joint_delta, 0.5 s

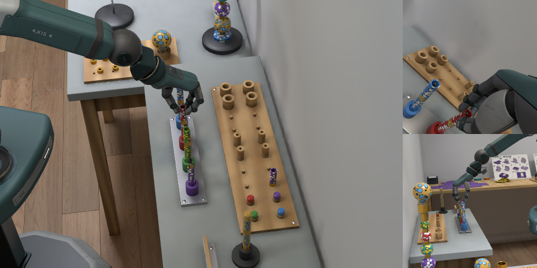R joints -24 -2 122 23 0, 476 206 132, 0 0 -100, 91 42 0, 7, tips 15 35 124, 24 57 125, 6 58 125. Torso joints 491. Base. Camera 835 -831 1210, -20 65 -73, 96 27 -2

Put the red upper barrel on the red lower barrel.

R500499499502500504t500498500i501501500m500502500 B500500500
